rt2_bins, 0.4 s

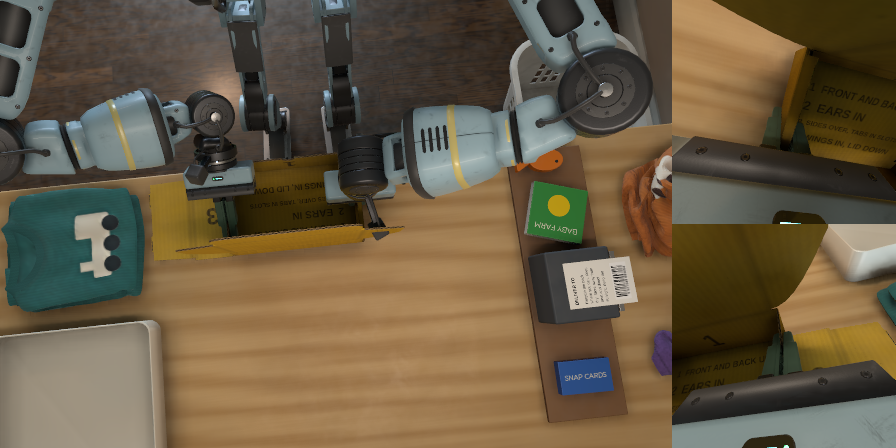R 444 -119 48, 86 2 -51, 3 -100 1, 2. L 397 109 27, 3 1 -100, 3 -100 0, 9. Base. Camera 578 54 942, -15 1 -99, 8 100 0

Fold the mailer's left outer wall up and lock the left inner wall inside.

0 128 128 128 128 128 128 255 128 128 122 128 129 128 237 128 128 128
